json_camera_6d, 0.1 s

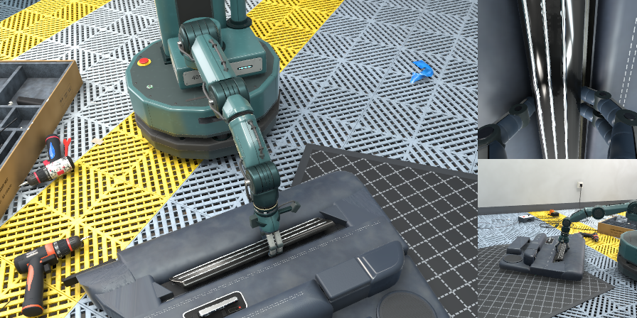R 80 223 1188, 11 79 61, 38 53 -76, 40, tips 0 -27 122, 10 27 123, -10 27 123. Camera 1049, -6 -73 -68
{"arm": {"position": [0.080, 0.223, 1.188], "rotation": [0.919, -0.312, 0.243, 0.380, 0.530, -0.758], "gripper": 0.040, "thumb": [0.000, -0.027, 0.122], "index": [0.010, 0.027, 0.123], "middle": [-0.010, 0.027, 0.123]}}

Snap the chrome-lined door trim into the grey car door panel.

{"arm": {"position": [0.079, 0.223, 1.187], "rotation": [0.919, -0.311, 0.244, 0.380, 0.530, -0.758], "gripper": 0.026, "thumb": [0.000, -0.010, 0.117], "index": [0.010, 0.012, 0.120], "middle": [-0.010, 0.012, 0.119]}}
